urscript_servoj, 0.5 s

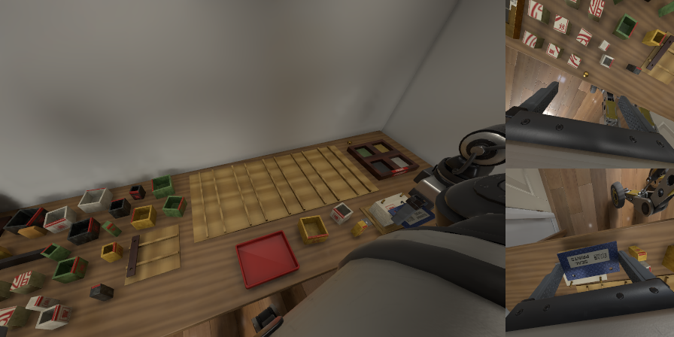R joints 54 135 -94 127 -86 51 -1, 108 -509 93, 0 0 -100, 17 99 0, 99. L joints 89 85 -89 134 90 -90 49, 300 312 154, 0 0 -100, 0 -100 0, 110. Torso joints 411. Base. Head -31 45. Camera 110 -42 486, 60 -36 -71, -52 -86 0
servoj([0.9440, 2.3623, -1.6346, 2.2114, -1.5006, 0.8986, -0.0174]) # right
rq_move(25) # right
servoj([1.5537, 1.4827, -1.5606, 2.3405, 1.5650, -1.5663, 0.8585]) # left
rq_move(0) # left
set_torso([0.411])
set_base([0.000, 0.000, 0.0000])
set_head([-0.5423, 0.7867])

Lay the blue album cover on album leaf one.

servoj([0.9631, 2.3748, -1.6868, 2.1490, -1.4741, 0.8815, -0.0707]) # right
rq_move(32) # right
servoj([1.5524, 1.4823, -1.5617, 2.3407, 1.5632, -1.5653, 0.8592]) # left
set_base([0.000, 0.000, -0.0002])
